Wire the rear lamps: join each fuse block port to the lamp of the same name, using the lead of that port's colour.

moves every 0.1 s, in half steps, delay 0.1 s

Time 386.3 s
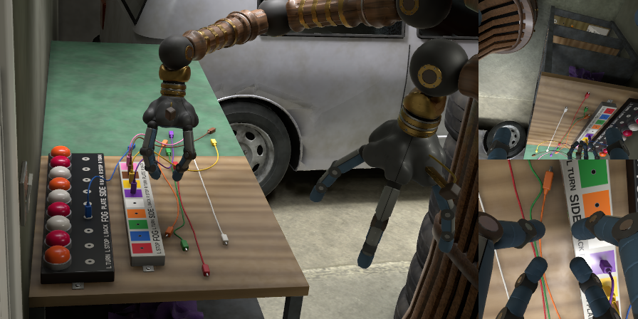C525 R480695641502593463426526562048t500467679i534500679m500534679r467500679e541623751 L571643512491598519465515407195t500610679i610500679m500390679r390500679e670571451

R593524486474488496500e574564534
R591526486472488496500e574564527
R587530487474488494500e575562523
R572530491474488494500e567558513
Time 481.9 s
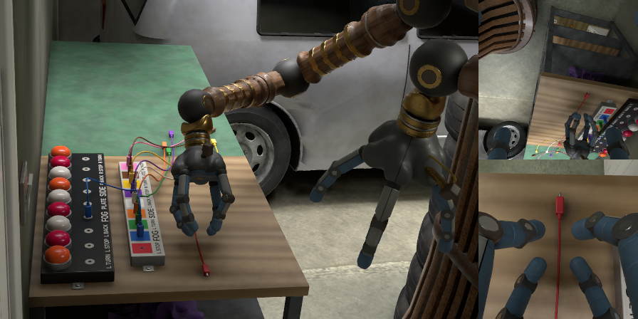C525 R498706603514574435419547536047t500467679i534500679m500534679r466500679e551658732 L571643511491598519465515407195t500610679i610500679m500390679r390500679e670571451

R516522437495502497500t500506500i495500500m500494500r504500500e486518460
R519530425493502498500t500506500r504500500e490526449
R516532430494502499500t500506500i495500500m500494500r505500500e497526451
R513532450496502501500t500506500i495500500m500494500r505500500e499522461
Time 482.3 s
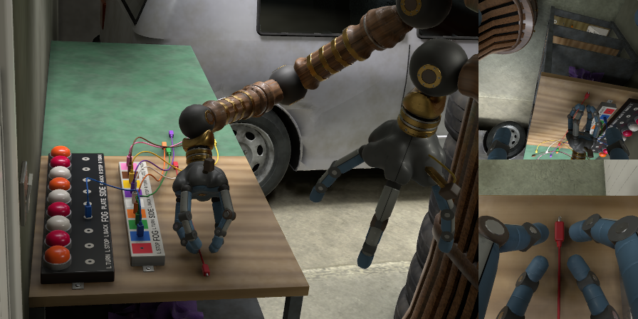C525 R501712588515571431421550535035t500474679i529500679m500528679r470500679e549662723 L571643511491598519465515407195t500610679i610500679m500390679r390500679e670571451

R509526471t500506500i495500500m500494500r505500500e500514475
R504520489t500506500i495500500m500494500r505500500
R502512500t500506500i495500500m500494500r505500500
R501506504t500506499i495500500m500494499r505500500
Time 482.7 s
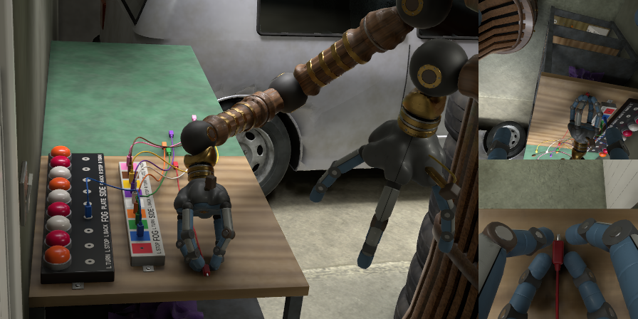C525 R502716583515571431421550535020t500481679i523500679m501521679r477499678e549664720 L571643512491598519465515407195t500610679i610500679m500390679r390500679e670570451

R502504501t500506500i495500500m499497500r504501501
Rt500505500i494500500m499500500r498502501
R502502501t500505500i494500500r497502500
Rt500506500i494500500
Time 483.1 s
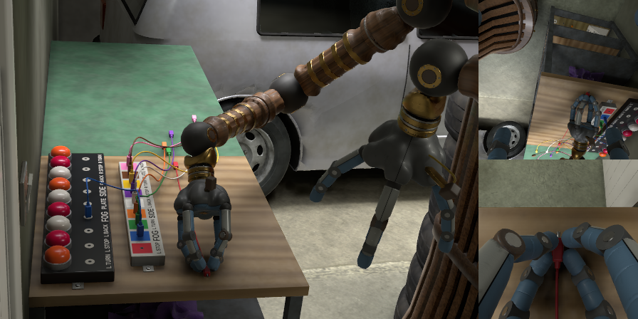C525 R502717583514571431421550535011t500488679i517500679m502519679r479498678e549665720 L571643512491598519465515407195t500610679i610500679m500390679r390500679e670571451

Rt500506500i494500500
Ri494500500m498501500
Rt500503499i493499499
R500494502504500501500t500486501i504499498m498498499r505503501
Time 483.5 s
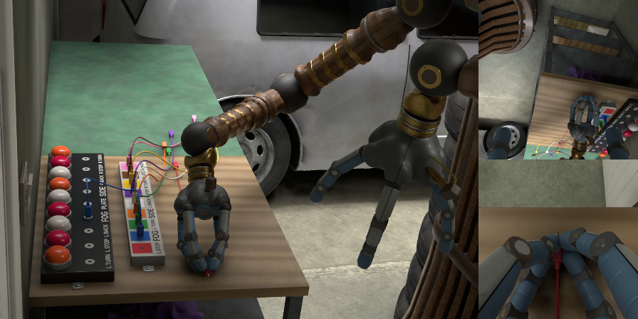C525 R502717583514571431421550535007t500492680i513501681m502519679r479498678e549665720 L571643511491598519465515407195t500610679i610500679m500390679r390500679e670571451

R500482502513500503500t500486502m498498500
R501460504524500505500t500491500m498497500r506503501
R502434508530500507500t500500498r506503499
R498414511535500508500m497496498r506503498e413412482
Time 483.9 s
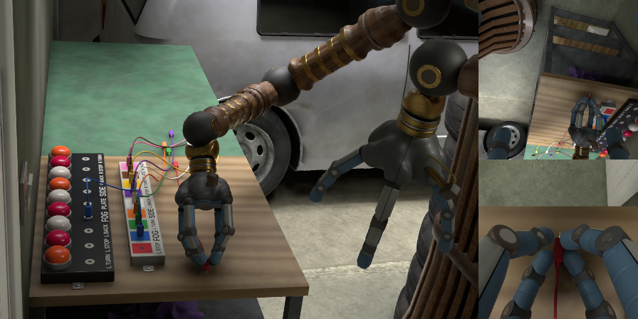C525 R502709584512581443419541542019t500481680i517500678m502520680r480499681e540656718 L571643512491598519465515407195t500610679i610500679m500390679r390500679e670571451

R496400511537500508500m497495498e405396471
R490392509537498508500m496495497r506503497e407390456
R483390508537498508500m496495497e415388444
R468396506536500506500m496494497e423382434
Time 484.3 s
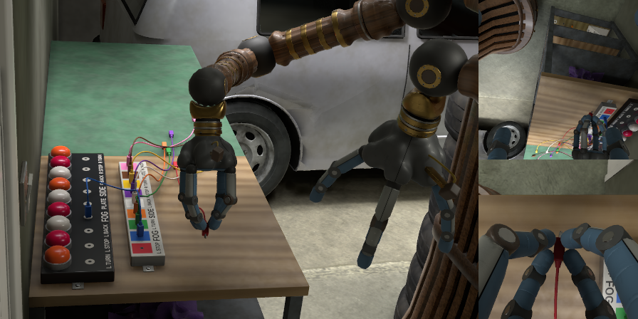C525 R499688587506594467417523551018t500482679i518500679m502520680r481499681e520633711 L571643512491598519465515407195t500610679i610500679m500390679r390500679e670571451

R453404503536500506500m495494497r506504496
R434420497537500508500
R418440493537500508500m495493497r507504496
R411472488537500508500e469422394
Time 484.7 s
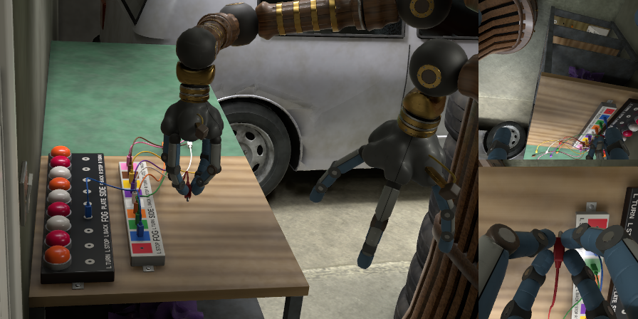C525 R485671587501600494417504555018t500482679i518500679m502520680r481499680e508610693 L571643511491598519465515407195t500610679i610500679m500390679r390500679e670570451

R411512488535498508500m494493496e480442390
R428552491535498508500m494493496r507505496
R456584496537500510500
R479604497535500510500m493492496
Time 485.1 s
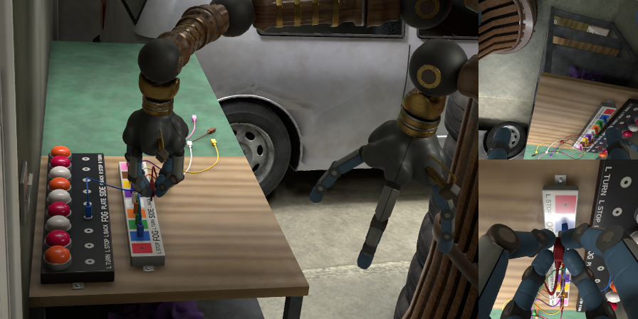C525 R469680586497598521417486553017t500482679i518500679m502519679r481499679e506604670 L571643511491598519465515407195t500610679i610500679m500390679r390500679e670570451

R494608499535500510500e520534394
R500598500535498510500r508506496e525530391
R502584500535498510500m493492496
R502564501531500509500
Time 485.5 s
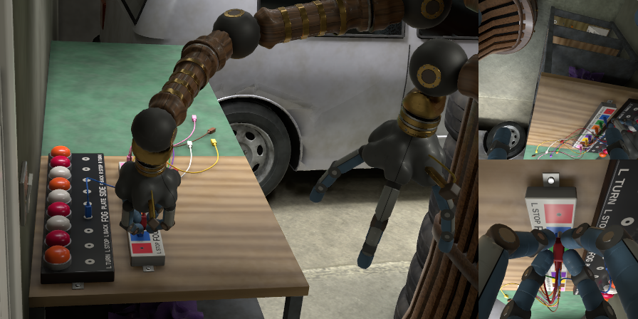C525 R468700586491588546418467547017t500482679i518500679m501519679r481499679e511611647 L571643511491598519465515407195t500610679i610500679m500390679r390500679e670570451

R503540503522498507500m492491495
R503522505514498505500r509507495
hold
R503502503
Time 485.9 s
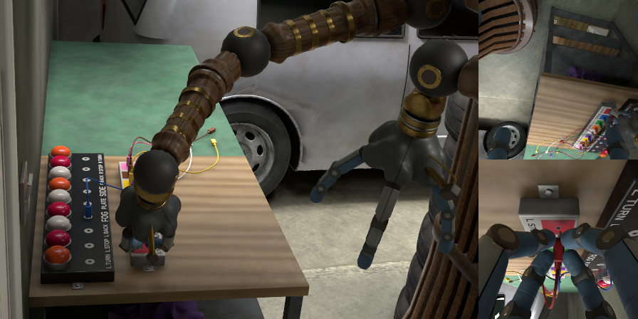C525 R468706586489582556419459542017t500482679i518500679m501519679r481499679e515615638 L571643511491598519465515407195t500610679i610500679m500390679r390500679e670570451

Rm492491495
Rm492490495
Rr510508495
Rm491490495
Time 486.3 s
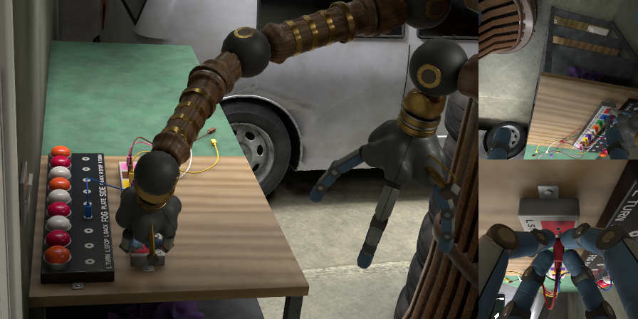C525 R468706586488582556419459542017t500482679i518500679m501519679r481499679e515615638 L571643511491598519465515407195t500610679i610500679m500390679r390500679e670570451

R504502507
R503506514
R501506514m491489495
R500506510r511508494
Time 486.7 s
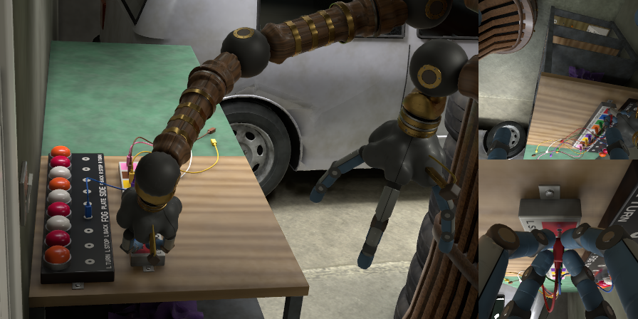C525 R468707587488582556419459542017t500482679i518500679m501519679r481499679e514615640 L571643512491598519465515407195t500610679i610500679m500390679r390500679e670570451

R502504508m491489494r511509494
R502504508
R502504508m491488493r512509494
R501506506
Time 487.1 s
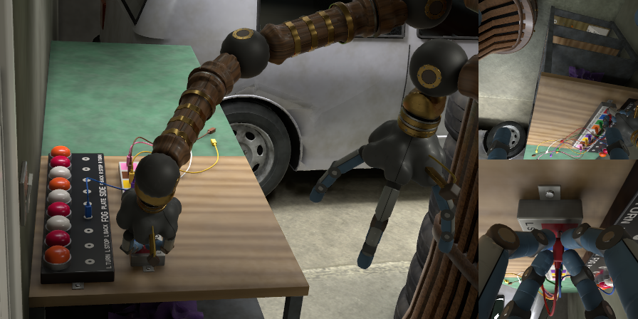C525 R468708588488582556419459542017t500482679i518500679m501519679r481499679e514616640 L571643511491598519465515407195t500610679i610500679m500390679r390500679e670570451

R502504501496500499500
R501502498489500498500
R501500496485500495500r513509493
R503500495480500494500m491487493
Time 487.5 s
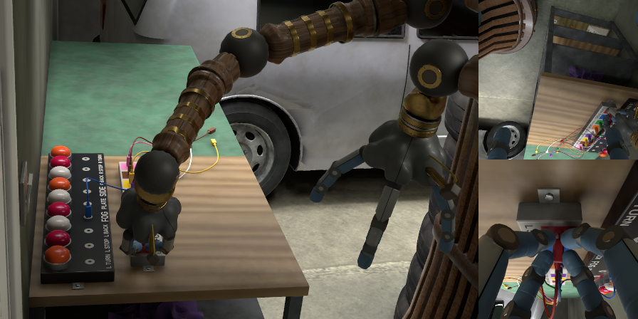C525 R468709587489585551418463545017t500482679i518500679m500519679r481499680e513616644 L571643511491598519465515407195t500610679i610500679m500390679r390500679e670570451

R502498500474500494500e483496551
R500496502470500493500r514510493
R499494506468500493500
R500496508468500493500m491486492r515510492
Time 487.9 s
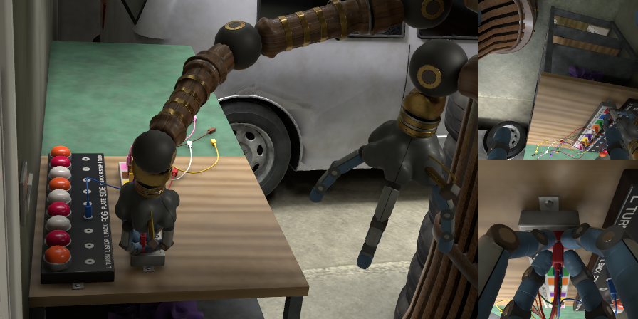C525 R468709586493594532417477551017t500482679i518500679m500519679r481499680e510616659 L571643512491598519465515407195t500610679i610500679m500390679r390500679e670570451

R500494508470500493500
R499496506470500493500
R501496506472500494500e500514560
R501496506478500495500m491485492r515510491
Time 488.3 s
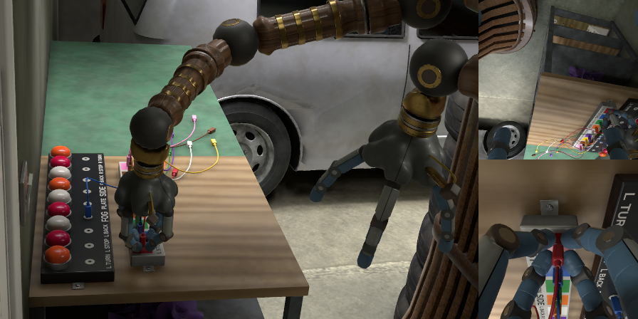C525 R468708587498599511416492554017t500482679i518500679m500519679r481499680e509619674 L571643512491598519465515407195t500610679i610500679m500390679r390500679e670571451

R499496504487500497500r516510491
hold
Rr516511491
hold
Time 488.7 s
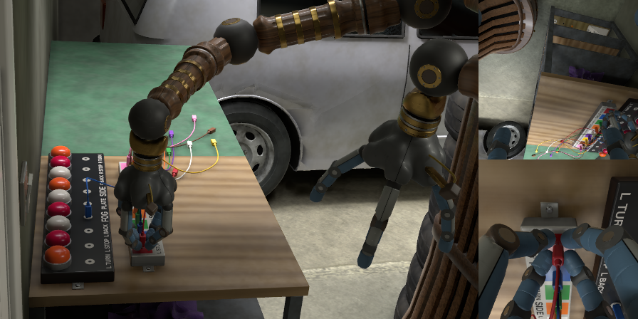C525 R467708587499600505416496554017t500482679i518500679m500519679r481499679e509620678 L571643511491598519465515407195t500610679i610500679m500390679r390500679e670571451

Rm491484492
R503500503
Rm491484491
R503500505
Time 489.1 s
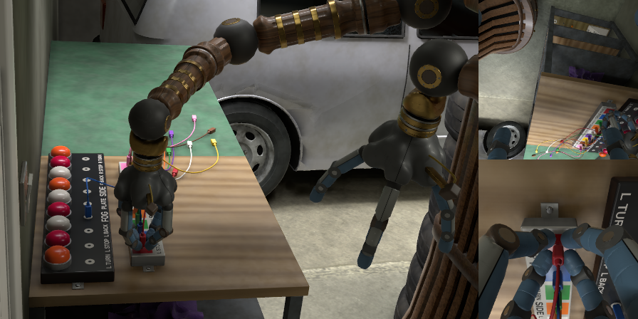C525 R467708587499600505416496555017t500482679i518500679m501519679r481499679e509620678 L571643512491598519465515407195t500610679i610500679m500390679r390500679e670571451

R503500505r517511490
R501502506m490484491
R499502506
R499502504r517512490
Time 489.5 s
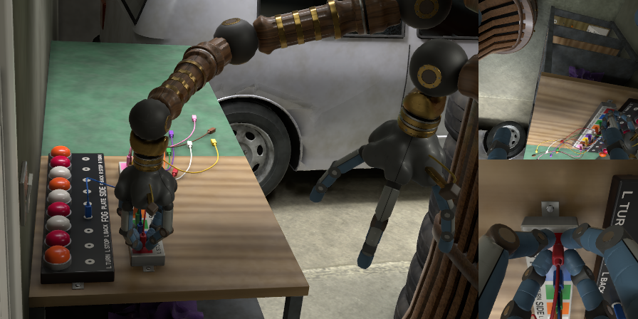C525 R467708588499600505416496554016t500482679i518500679m501518679r482499679e510621679 L571643511491598519465515407195t500610679i610500679m500390679r390500679e670571451

R499502502m489484491
R502504500
R504504501m488484491
R504504501
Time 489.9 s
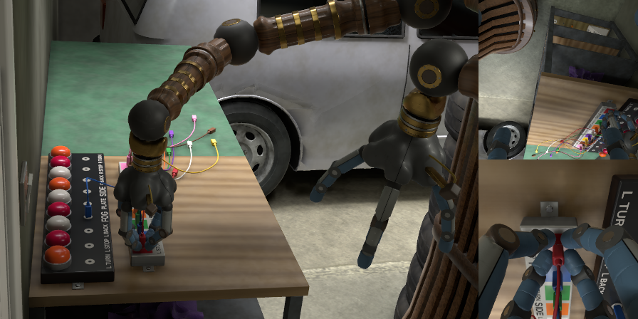C525 R467709587499600505416496555016t500482679i518500679m501518679r482499679e510621678 L571643511491598519465515407195t500610679i610500679m500390679r390500679e670571451

R502506501
R502506500
R502504500m487484491r517512490
R502504501
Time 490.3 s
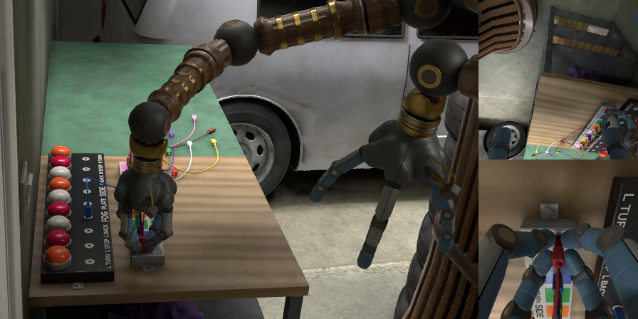C525 R467709587499600505416496554016t500482679i518500679m501518679r482499679e510621678 L571643511491598519465515407195t500610679i610500679m500390679r390500679e670571451

Rr518513490
R503504503
R502506501m486484491
R500506502
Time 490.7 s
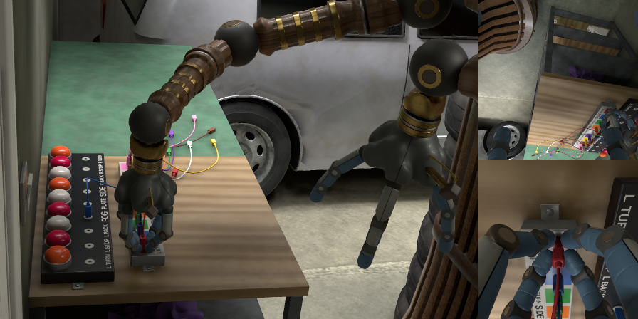C525 R468710587499600505416496555016t500482679i518500679m501518679r482499679e510622678 L571643512491598519465515407195t500610679i610500679m500390679r390500679e670571451

R500508502m486484490
hold
hold
R503506503m485484490
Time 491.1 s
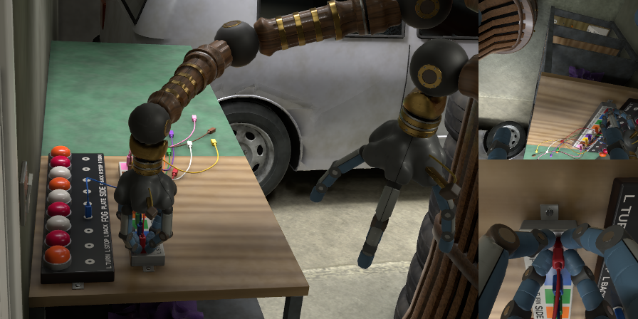C525 R467710587499600506416496555016t500482679i518500679m501518679r482499679e510622677 L571643512491598519465515407195t500610679i610500679m500390679r390500679e670571451

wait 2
R501508504r518514490
R501510504
Rm484484491
R503510503
hold
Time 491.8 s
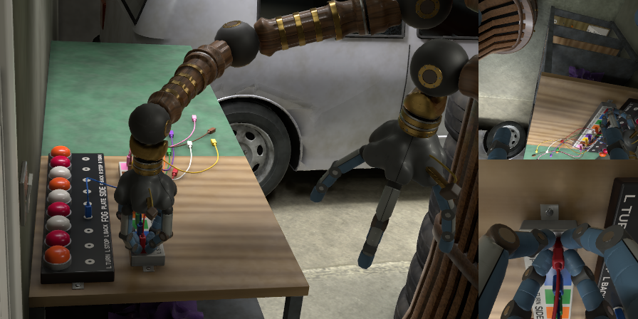C525 R468710587499600506416496555016t500482679i518500679m501518678r482499679e510622678 L571643512491598519465515407195t500610679i610500679m500390679r390500679e670571451

hold
R502508501m483483491
R502506501
R502504501r518515489
R502504501
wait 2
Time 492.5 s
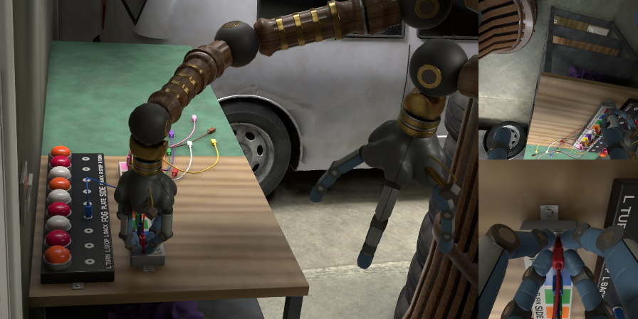C525 R467710587499600506416496555017t500482679i518500679m501519679r481500679e510622677 L571643512491598519465515407195t500610679i610500679m500390679r390500679e670571451

R504506499t500496500i505500500m483488490r514515489
R503506497r513515489
R503506497m483489490r513514489
Rm485488491r514513490
Rt500499500r514512491
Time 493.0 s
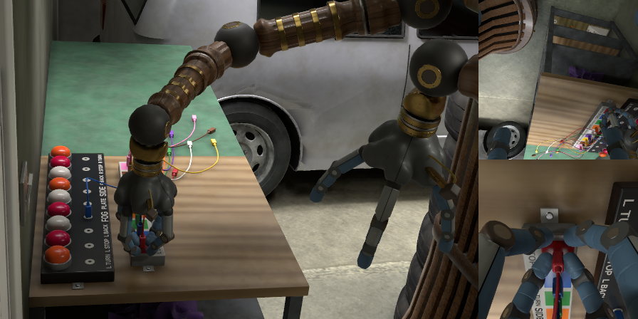C525 R468710586499600506416496554023t500478679i522500679m497521678r478502678e510622677 L571643511491598519465515407195t500610679i610500679m500390679r390500679e670571451

Rm487487492
Rm487487493r515511491
Rm488487493r515510492
hold
Rm489488494
R502502501t500497500i503500500m489491494r511509493
R502502500t500496500i504500500m490493495r509509493
R503502497m490494495r508508494
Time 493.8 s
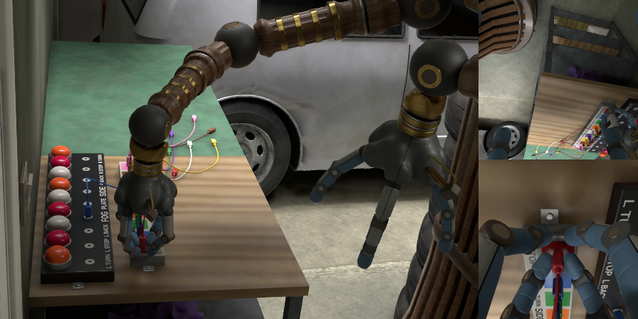C525 R468710586499600506416496554026t500476679i524500679m497522678r478503678e510622676 L571643512491598519465515407195t500610679i610500679m500390679r390500679e670571451

Rt500498500m491495496r508508494
Rm492495496r508506495
Rm493495497r508505496
Rm494495497r507504496
Rm495495498r507504497
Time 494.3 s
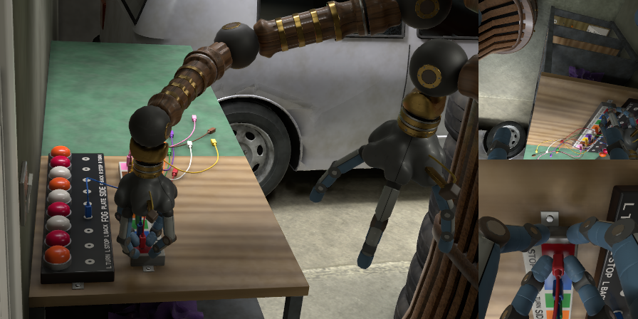C525 R468711585499600506416496554031t500473679i526500679m496524677r476504677e510622676 L571643511491598519465515407195t500610679i610500679m500390679r390500679e670571451

Rm496495499r506503497
Rm496496499r506502498
Rm497496499r506501498
Rt500497500i503500500m498500499r502501499
R502500501t500495500i505500500m499503500r499500499
R502500500t500496500m499504500r497500499
Rm500504500r497499500
Rm501503500r496498500
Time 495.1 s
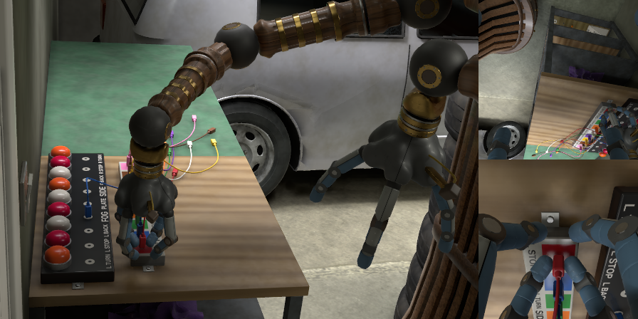C525 R468711585499600505416496554039t500469679i531500679m496528678r474503677e510622676 L571643511491598519465515407195t500610679i610500679m500390679r390500679e670571451

Rm504503501r496497502
hold
Rm503501501r498498502
hold
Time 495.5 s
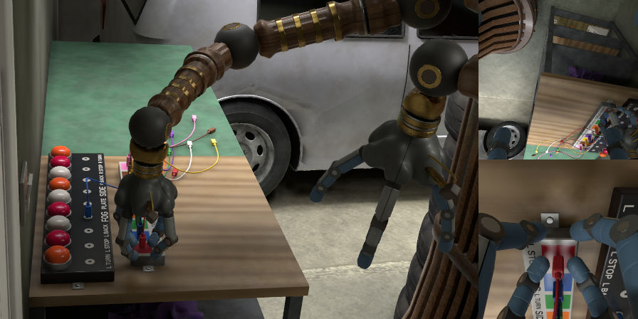C525 R468711585499600505416496555042t500469679i531500679m499531678r470501678e510622676 L571643512491598519465515407195t500610679i610500679m500390679r390500679e670570451

hold
R499480513494500499500t500506500i495500500m500495500r505500500e498494519
R497462523487500497500t500511500i489500500m500489500r511500500e496488542
R495460530t500512500i488500500m500488500r513500500
R496472528t500512500i488500500m500488500r513500500
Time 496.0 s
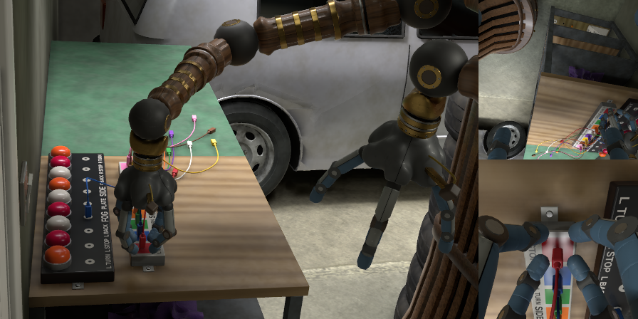C525 R467706587500600500416500555029t500477679i525500679m500525679r475500680e510620683 L571643511491598519465515407195t500610679i610500679m500390679r390500679e670571451

R498482517t500503499i496500498m500496498r505500498
R500492508t500512494i483500491m500483491r518500490
R501498504t500504500i496500500m500495500r504500500
Rt500502501i500500502m500500502
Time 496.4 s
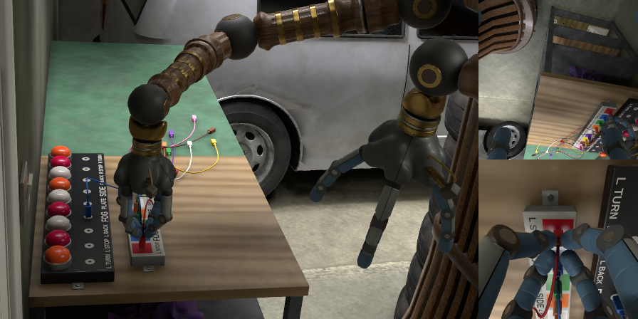C525 R467703590500600500416500555005t500488676i512500675m500512675r489500675e510620685 L571643511491598519465515407195t500610679i610500679m500390679r390500679e670571451

R501500504i501500503m500500503
Rt500508496i490500495m500489494r511500494
R503500503t500517490i477500485m500476485r524500484
R502500501t500501500i498500499m500498499r503500499
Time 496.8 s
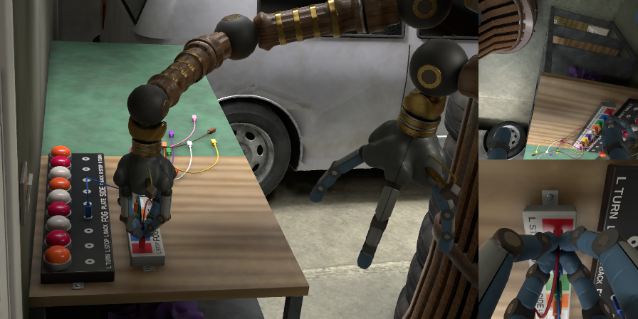C525 R467703591500600500416500555001t500489677i511500677m500511677r490500678e510620685 L571643512491598519465515407195t500610679i610500679m500390679r390500679e670571451

R502500501t500502499i496500498m500495498r506500497
R500502502
R501506504
R503510503
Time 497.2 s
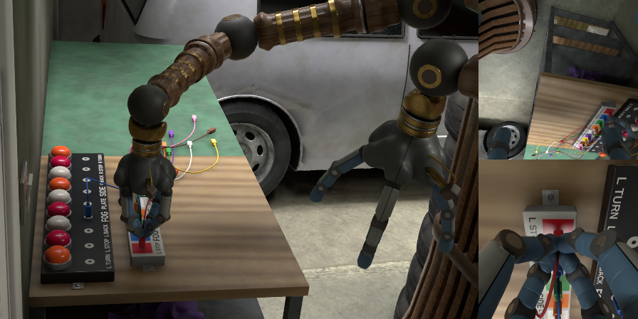C525 R467703590500600500416500555001t500489678i511499677m500510677r490500678e510620685 L571643511491598519465515407195t500610679i610500679m500390679r390500679e670570451

R503514503
R500516502
R500514502
R502516501
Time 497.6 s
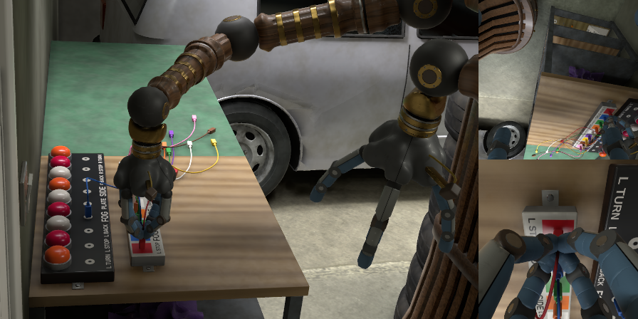C525 R467704591500600500416500555001t500489678i511499677m500510677r490500678e510621685 L571643512491598519465515407195t500610679i610500679m500390679r390500679e670571451

Ri496501498
hold
hold
R502508501t500500499i498501499m500498498r503500498
R502502501t500491501i508501501m500508500r493500500
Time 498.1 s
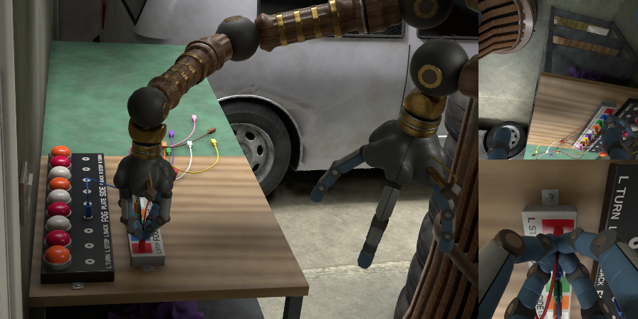C525 R467705591500600500416500555001t500489678i511499677m500510677r490500678e510621685 L571643512491598519465515407195t500610679i610500679m500390679r390500679e670571451

R502498501t500484502i519501502m500519502r481500502
R502494501t500479501i522500502m500523502r477500502
R503492503m500517502r481500502
R503492503t500492500i509500501
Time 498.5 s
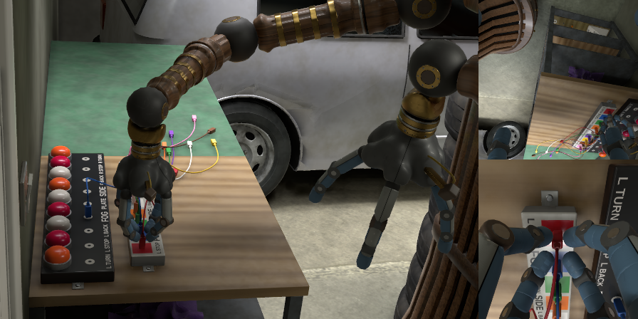C525 R466704590500600500416500555037t500471679i528500678m500528678r472500679e510621685 L570643511491598519465515407195t500610679i610500679m500390679r390500679e670571451

R503494503r496500500
hold
hold
R500488502496492499500
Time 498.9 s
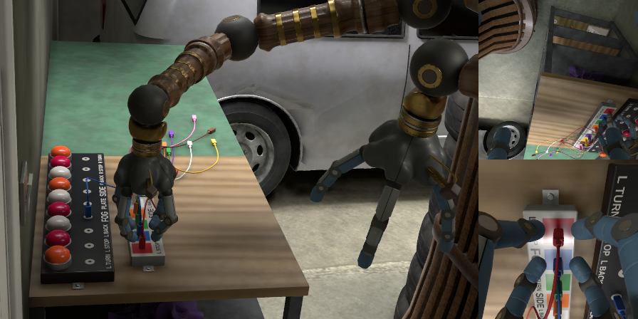C525 R467703591500600500416500555047t500466679i534500679m500533679r466500679e510620686 L571643512491598519465515407195t500610679i610500679m500390679r390500679e670571451

R501474504494482499500e496486511
R501450506491472498500e494474516
R502430510491466496500e495472522
R504418526490464494500e496468534
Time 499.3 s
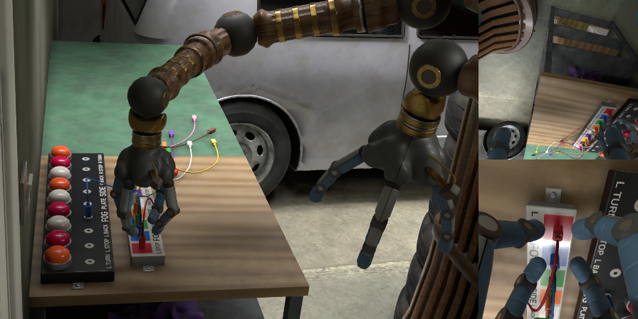C525 R467698591501600496410503544048t500466679i534500679m500533679r466500679e509617689 L571643511491598519465515407195t500610679i610500679m500390679r390500679e670571451

R506418544490464494500e500468549
R508432568490466494500e505474565
R511454588492466494500
R512476600492464492500
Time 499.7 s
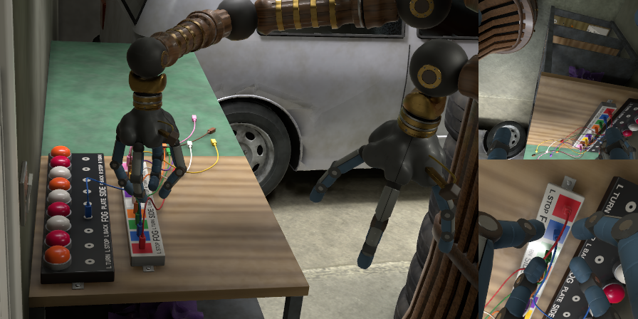C525 R468680602507599489401509514048t500466679i534500679m500533679r466500679e511610706 L571643511491598519465515407195t500610679i610500679m500390679r390500679e670571451

R515490603491464490500
R513498604493466489500e527506570
R513504604496464491500e528504563
R513508604496464491500e529504559
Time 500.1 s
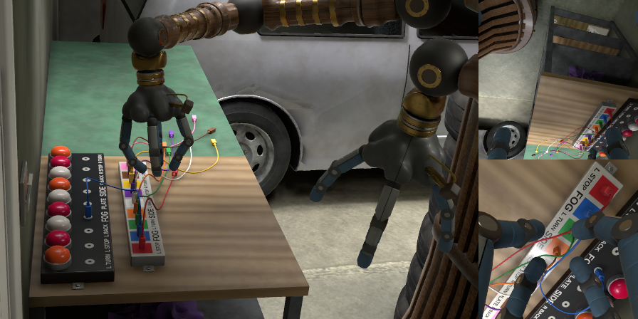C525 R471678624516598486402515487048t500466679i534500679m500533679r466500679e517612723 L571643512491598519465515407195t500610679i610500679m500390679r390500679e670571451

R515510603495466489500e530506555
R515512603497466488500e525504545
R514514602497464488500e524502540
R512516602497464488500e521498534
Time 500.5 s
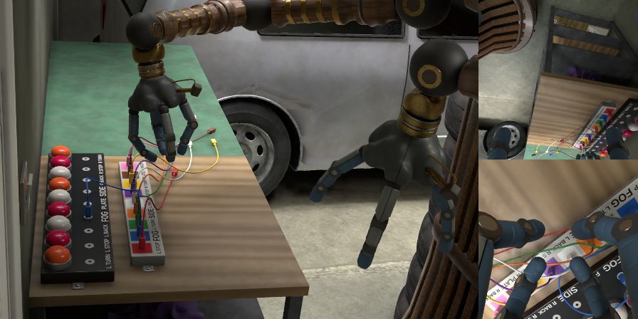C525 R475680646527596488410520460048t500466679i534500679m500533679r466500679e524613735 L571643512491598519465515407195t500610679i610500679m500390679r390500679e670571451

R512516602500464490500
R514516600500464490500
R513516598501464487500e512478524
R513518598501466487500e506456523
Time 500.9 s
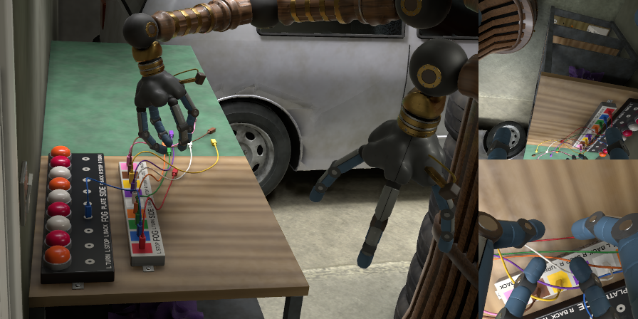C525 R477684668537593495426525437048t500466679i534500679m500533679r466500679e529612742 L571643512491598519465515407195t500610679i610500679m500390679r390500679e670571451

R514516600502466489500e508462523
R514518600502464491500e505456519
R513518598504464491500e503462514
R513518598504464489500e505472511
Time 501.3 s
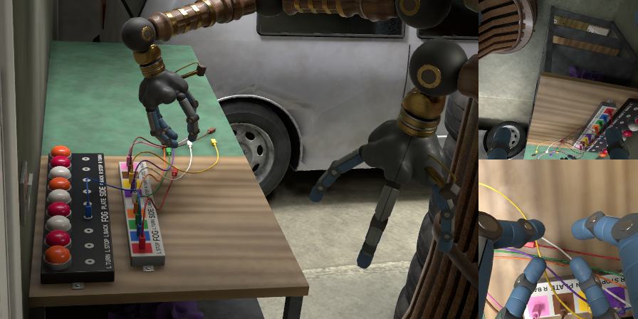C525 R480688690544590506448531420048t500466679i534500679m500533679r466500679e531602748 L571643512491598519465515407195t500610679i610500679m500390679r390500679e670571451

R515520597504464489500e502466510
R515520595506464490500e502466508
R513518596506464492500e507480511
R515520595506464492500e512492514
